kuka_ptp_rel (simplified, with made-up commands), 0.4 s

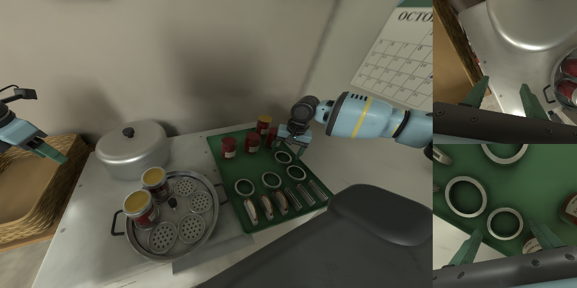R joints 111 76 -97 99 88 -80 -110, 457 -476 44, 1 0 -100, 73 69 1, 88. L joints 139 38 -115 80 -69 76 -6, 606 255 204, 13 -11 -99, -67 -74 -1, 58. Torso joints 431. Base. Camera 177 -34 497, 67 -30 -68, -41 -91 0

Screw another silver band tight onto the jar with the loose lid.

R: PTP_REL {A1 -2.62, A2 -0.82, A3 -0.73, A4 -1.24, A5 -0.97, A6 3.17, A7 -0.17}
